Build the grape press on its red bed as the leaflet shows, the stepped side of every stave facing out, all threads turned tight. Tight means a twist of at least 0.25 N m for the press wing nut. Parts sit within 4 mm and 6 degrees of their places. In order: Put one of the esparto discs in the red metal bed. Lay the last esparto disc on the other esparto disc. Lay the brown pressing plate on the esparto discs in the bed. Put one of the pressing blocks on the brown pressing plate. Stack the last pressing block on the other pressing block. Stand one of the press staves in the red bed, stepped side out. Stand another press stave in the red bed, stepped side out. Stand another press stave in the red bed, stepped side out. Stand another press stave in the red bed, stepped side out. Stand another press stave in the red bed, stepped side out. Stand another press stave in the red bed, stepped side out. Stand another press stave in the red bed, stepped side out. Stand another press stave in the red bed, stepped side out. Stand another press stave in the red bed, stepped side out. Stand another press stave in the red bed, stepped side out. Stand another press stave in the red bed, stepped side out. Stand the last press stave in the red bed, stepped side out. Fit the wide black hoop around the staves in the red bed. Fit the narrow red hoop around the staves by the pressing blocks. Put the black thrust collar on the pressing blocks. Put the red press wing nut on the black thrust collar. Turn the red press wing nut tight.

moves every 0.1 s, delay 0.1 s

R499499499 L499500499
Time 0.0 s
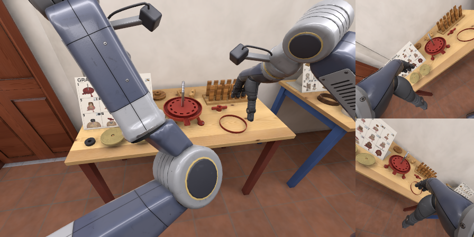C539 R549563344500600500495500600096t515488623i521606624m504606625r487607622l472604602e610554290 L469549338500600500505500400096t515512623i521394624m504394625r487393622l472396602e504558286 E497539

L498499499
L497498500501499500500
L494496502503499500500e496503505
L490494505505498500500e492503509
L486491507507497500500e489505512
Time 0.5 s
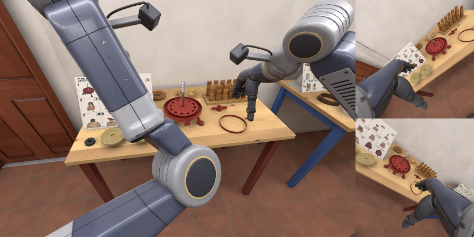C539 R549563344500600500495500600096t515488623i521606624m504606625r487607622l472604602e610554290 L468548339500600502506502400096t515512623i521394624m504394625r487393622l472396602e503558287 E497539

L483489508508496500500e485505515
L480486510510495500500e481507518
L478484511511495501500e479508519
L475482511512495502500e474509521
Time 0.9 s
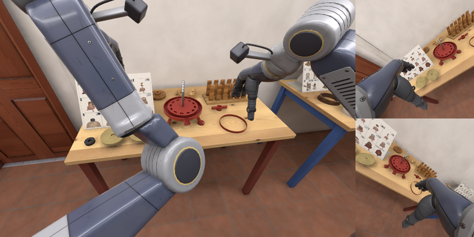C539 R549563344500600500495500600096t515488623i521606624m504606625r487607622l472604602e610554290 L461542343499599514512514402096t515512623i521394624m504394625r487393622l472396602e497560293 E497539

R499500498e500500500 L473480510514495503500e471511521
Re500501500 L472479510515496504500e467512520
L472478509515496504500e462510520
L472478507514496505500e458512519
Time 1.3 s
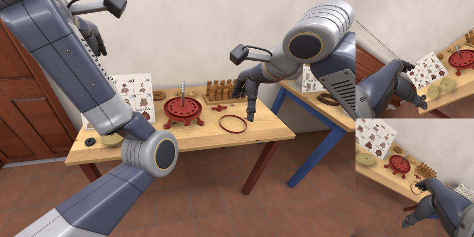C539 R549564344500600500495500600096t515488623i521606624m504606625r487607622l472604602e610554290 L450535349493594534518534408096t515512623i521394624m504394625r487393622l472396602e484564302 E497539

L473479506514498507500e453513517
L475481505513499508500e450515514
L477484504512499508500e448515510
L479488504510501509500e446514505
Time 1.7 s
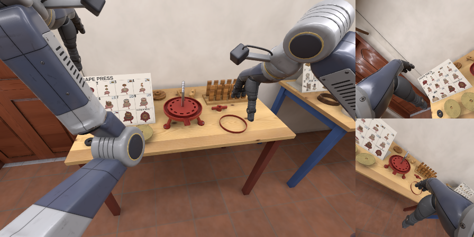C539 R549563344500600500495500600096t515488623i521606624m504606625r487607622l472604602e610554290 L438525354482584552517554418096t515512623i521394624m504394625r487393622l472396602e464569310 E497539

L482494503507502509500e445516501
L484500503505503509500e444516496
L486507503503505508500e442516490
L487513502500506507500e443515485
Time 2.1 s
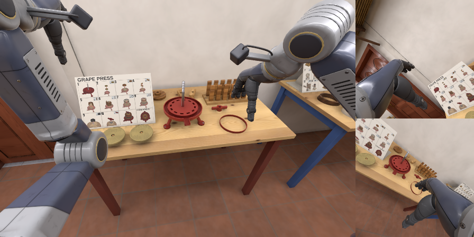C539 R549563344500600500495500600096t515488623i521606624m504606625r487607622l472604602e610554290 L430521356471574561506565424096t515512623i521394624m504394625r487393622l472396602e440575310 E497539

L488521501497506506500e443515479
L489528500495506504500e448515475
L489535498492506502500e450514470
L489540495490507500500e455514467
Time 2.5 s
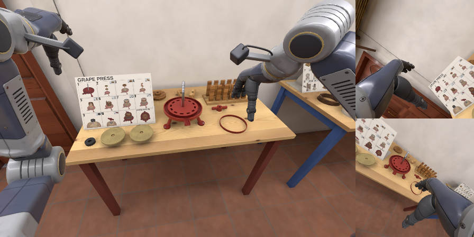C539 R549563344500600500495500600096t515488623i521606624m504606625r487607622l472604602e610554290 L425531357469573561494562422096t515512623i521394624m504394625r487393622l472396602e415582302 E497539

L488543492489507498500e459513464
L489545489488506496500e464512462
L489546485487505494500e468511460
L490545482487504493500e472510460
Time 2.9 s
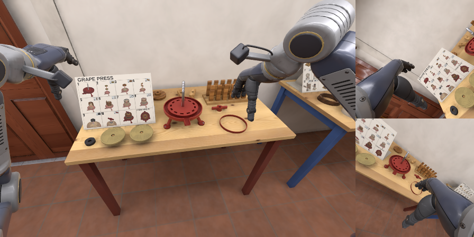C539 R549563344500600500495500600096t515488623i521606624m504606625r487607622l472604602e610554290 L420550354476583550487549414096t515512623i521394624m504394625r487393622l472396602e397587286 E497539

L490542481488504493500e477509461
L490538480488503493500e481507462
L491534480489503493500e485505464
L492530480491502494500e488505466
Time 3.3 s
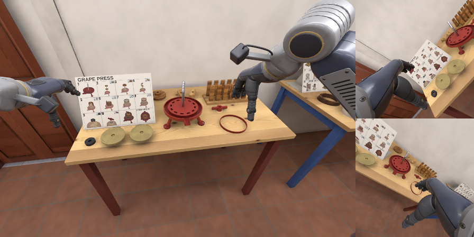C539 R549563344500600500495500600096t515488623i521606624m504606625r487607622l472604602e610554290 L416570346487593535486533407096t515512623i521394624m504394625r487393622l472396602e386591268 E497539

L492526481493502494500e491505469
L492522483494502495500e492503471
L493519485494501496500e494501476
L494515487495501496500e496501480
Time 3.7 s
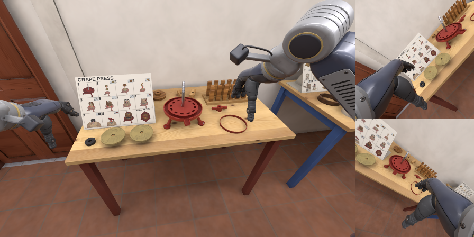C539 R549563344500600500495500600096t515488623i521606624m504606625r487607622l472604602e610554290 L413582338497597524485523404096t515512623i521394624m504394625r487393622l472396602e381594254 E497539

L495513489497501497500e498502482
L496510491498500498500e498501486
L498506493498500498500e499500492
L499503495e499500495
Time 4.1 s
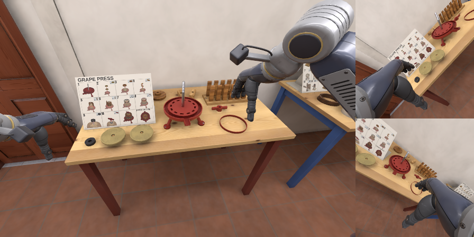C539 R549563344500600500495500600096t515488623i521606624m504606625r487607622l472604602e610554290 L410589333501598518485518403096t515512623i521394624m504394625r487393622l472396602e380594246 E497539

L500501497
hold
hold
hold
hold
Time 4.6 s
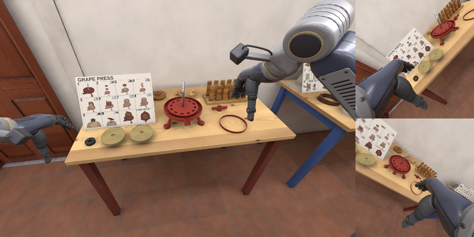C539 R549563344500600500495500600096t515488623i521606624m504606625r487607622l472604602e610554290 L410590332502599517485517403096t515512623i521394624m504394625r487393622l472396602e380594244 E497539

L500499498
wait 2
L501499499
R500497499e500498501 L501497499e500497501
R500491499e500491501 L501490499e500491500
R501483499e500483500 L500482499e500483500
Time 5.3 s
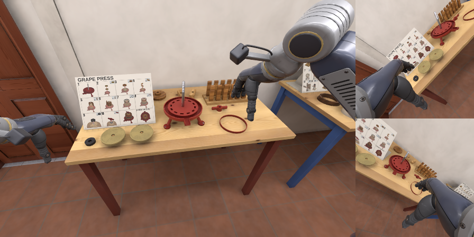C539 R549563344500600500495500600096t515488623i521606624m504606625r487607622l472604602e610554290 L410589332502599517485517403096t515512623i521394624m504394625r487393622l472396602e380594244 E497539

R501477498e499478501 L500476498e499478501
R501473498e498476502 L500473498e498475503
R500475499e498478502 L501475499e499477503
R500478499e499479501 L501478500e500479502
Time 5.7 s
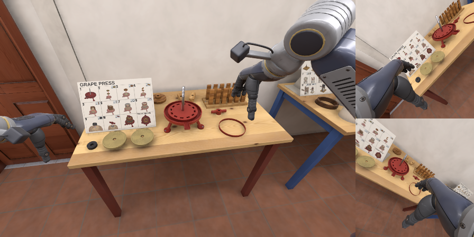C539 R549562344500600500495500600096t515488623i521606624m504606625r487607622l472604602e610553290 L410588332502598517485517403096t515512623i521394624m504394625r487393622l472396602e379593245 E497539

R500479499e500479500 L501480499e500480500
R500481499e500481500 L500482499e501482499
R501487498e501486499 L500487498e502486498
Le502494498
